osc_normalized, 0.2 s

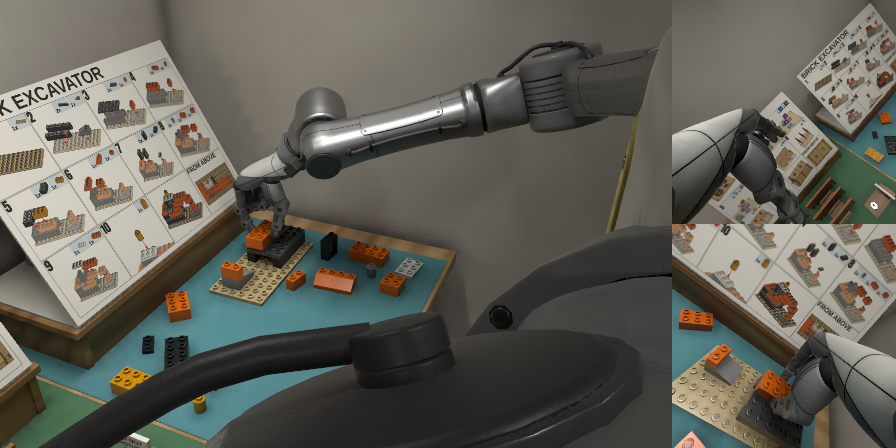R 756 -331 56, -1 0 -100, 96 28 0, 15, tips 15 28 134, 16 68 135, 7 48 68, -11 47 60. L 606 185 371, 0 0 -100, -100 0 0, 104, tips 9 10 133, 25 -112 135, 6 -113 135, -11 -113 131. Base. Camera 87 282 581, 55 -67 -50, -77 -63 0

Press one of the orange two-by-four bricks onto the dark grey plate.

[-0.006, -0.002, -0.048, 0.000, 0.000, 0.000, 1.00, 0.000, 0.000, 0.000, 0.000, 0.000, 0.000, 0.000, 0.000, 0.000, 0.000, 0.000, 0.000, -0.002, 0.002, 0.001, 0.000, 0.000, 0.000, -1.00, 0.000, 0.000, 0.000, 0.000, 0.000, 0.000, 0.000, 0.000, 0.000, 0.000, 0.000, 0.000, 0.000, 0.000, 0.000]
